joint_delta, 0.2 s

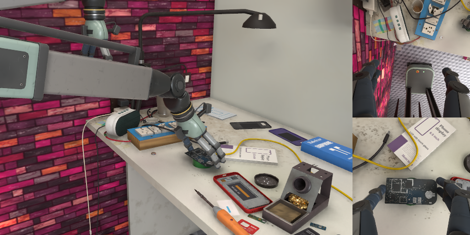R joints -6 75 224 -10 -49 104, 784 -127 29, 46 -8 -88, -8 -100 5, 104, tips 0 -61 146, 12 60 147, -12 61 147. L joints 0 98 170 0 -98 90, 635 173 239, 0 0 -100, 0 -100 0, 126, tips 0 75 145, 12 -74 147, -12 -74 147. Torso joints 646. Camera 148 -692 440, 64 69 -34, 73 -68 1

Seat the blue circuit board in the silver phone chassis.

R502514496503487494496t500501500i500499500m500497500
